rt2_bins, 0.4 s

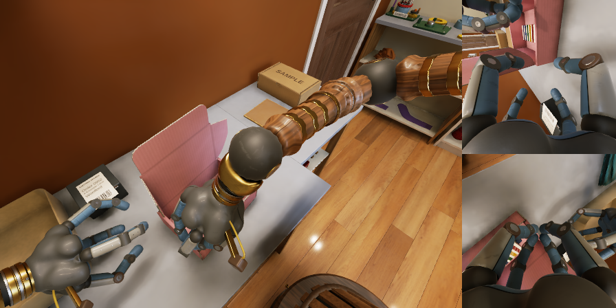R 558 180 128, 22 45 -87, 91 23 35, 9, tips 0 -14 179, 15 0 179, 0 14 179, -15 0 179. L 689 265 119, 5 -85 -53, -73 34 -60, 87, tips 0 54 179, 53 0 179, 0 -53 179, -54 0 179. Base. Camera 379 229 623, 44 -46 -77, -73 -68 -1

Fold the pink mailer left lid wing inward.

0 135 129 117 128 128 128 243 128 128 128 128 128 128 128 128 128 128 128 128 134 120 124 128 128 128 141 128 128 128 128 128 128 128 128 128 128 128 128 128 128 128
